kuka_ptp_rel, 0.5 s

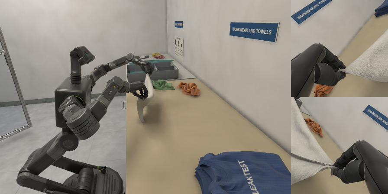R joints 128 68 -92 135 70 -48 49, 457 -129 1032, 39 27 -88, 72 50 48, 0, tips 15 37 125, 21 52 126, 4 53 126, -12 47 122, -28 49 109. L joints 111 77 -80 92 123 -50 -31, 569 352 1031, 36 -31 -88, -67 57 -48, 0, tips 14 -39 124, 22 -52 126, 4 -48 125, -12 -47 122, -27 -49 109. Torso joints 164. Base. Camera 371 -1199 1458, 9 92 -37, 99 -12 -6

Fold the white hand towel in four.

R: PTP_REL {A1 -4.74, A2 -2.15, A3 -2.38, A4 -6.37, A5 -0.41, A6 3.27, A7 -5.34}
R: GRIP(0.0)
L: PTP_REL {A1 -4.19, A2 -5.42, A3 -0.36, A4 -5.55, A5 -0.02, A6 2.94, A7 -3.55}
